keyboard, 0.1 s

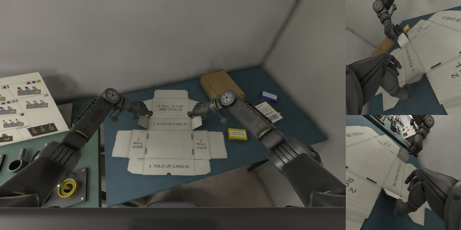R 118 646 411, -13 99 3, -97 -13 19, 29, tips 12 10 91, 13 67 91, 5 36 63, -9 34 55, -18 33 50. L -145 646 416, 13 99 3, -98 13 -16, 29, tips 12 -10 91, 13 -67 92, 5 -37 62, -8 -33 55, -18 -33 50. Base. Head 0 56. Camera 704, 0 83 56, 100 0 0

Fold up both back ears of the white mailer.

R> a10 r2 x2 thumb 1 -1 0 L> d9 r2 s1 x2 thumb 0 -2 0 index -1 -3 0
